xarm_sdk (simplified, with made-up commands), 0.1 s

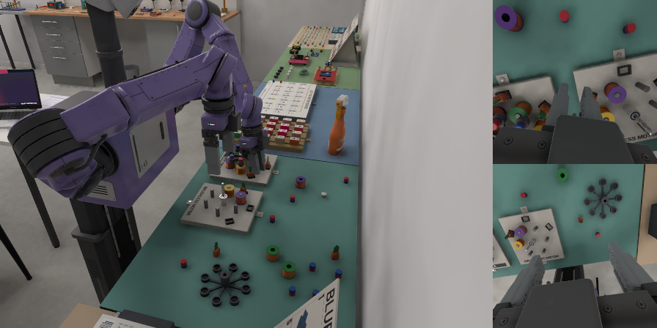R 389 -130 309, 0 0 -100, 0 -100 0, 94. L 410 155 104, 18 -9 -98, -38 -93 2, 20. Base. Camera 638 -798 732, -23 82 -53, 96 27 -1
right.set_servo_cartesian([389.2, -129.9, 308.9, -179.9, -0.2, 0.1])
right.set_gripper_position(850)
left.set_servo_cartesian([410.5, 155.4, 104.4, 179.0, -11.7, -22.1])
left.set_gripper_position(183)
base.move(0.0, 0.0, 0.0)

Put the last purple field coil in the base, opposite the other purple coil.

right.set_servo_cartesian([389.8, -130.1, 308.6, -180.0, -0.1, 0.1])
left.set_servo_cartesian([465.9, 190.0, 90.1, 179.1, -7.3, -14.1])
left.set_gripper_position(451)
base.move(0.1, 0.0, 0.0)
